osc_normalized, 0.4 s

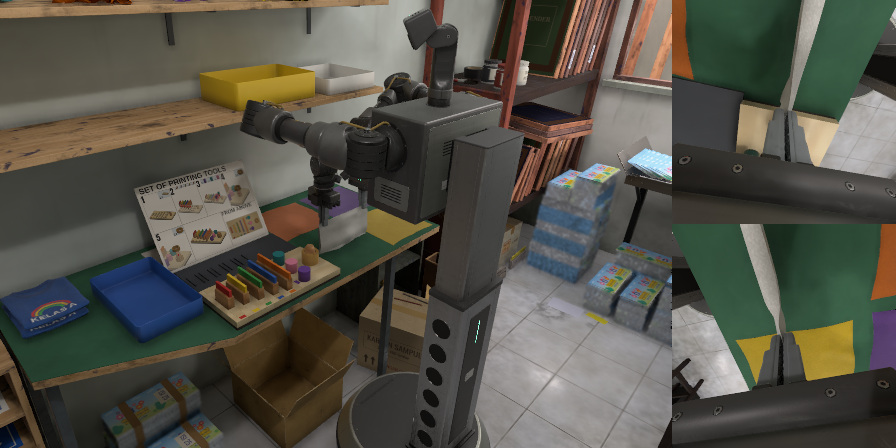R 408 -112 140, -1 0 -100, 100 3 -1, 3. L 400 91 139, 0 0 -100, -100 -3 0, 2. Base. Camera -699 1100 895, 64 -62 -46, -69 -72 2

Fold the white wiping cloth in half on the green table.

[0.000, 0.000, 0.000, 0.000, 0.000, 0.000, 0.93, 0.000, 0.000, 0.000, 0.000, 0.000, 0.000, 1.00, 0.000, 0.000, 0.000]
